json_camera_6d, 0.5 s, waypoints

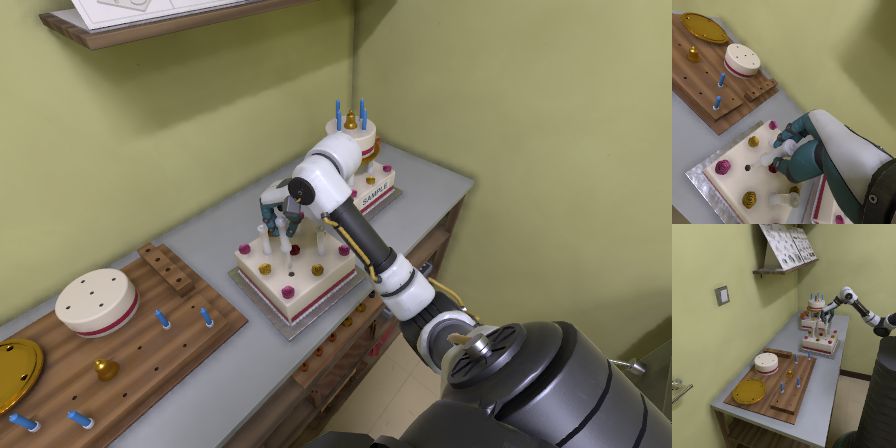R -109 12 674, -3 71 71, -90 -33 29, 8, tips 14 32 124, 25 57 126, 6 54 124, -10 43 56, -22 42 51. Base. Head -41 44. Camera 717, 0 -72 -70
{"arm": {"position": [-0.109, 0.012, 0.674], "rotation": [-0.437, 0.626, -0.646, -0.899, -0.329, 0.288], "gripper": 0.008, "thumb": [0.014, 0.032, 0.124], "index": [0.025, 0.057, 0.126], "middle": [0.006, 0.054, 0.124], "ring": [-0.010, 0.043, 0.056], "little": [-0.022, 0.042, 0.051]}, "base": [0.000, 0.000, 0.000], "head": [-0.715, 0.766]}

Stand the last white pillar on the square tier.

{"arm": {"position": [-0.106, 0.017, 0.676], "rotation": [-0.438, 0.621, -0.650, -0.898, -0.330, 0.289], "gripper": 0.000, "thumb": [0.016, 0.048, 0.119], "index": [0.022, 0.045, 0.121], "middle": [0.006, 0.049, 0.122], "ring": [-0.011, 0.043, 0.056], "little": [-0.021, 0.041, 0.051]}, "base": [0.000, 0.000, 0.000], "head": [-0.701, 0.761]}
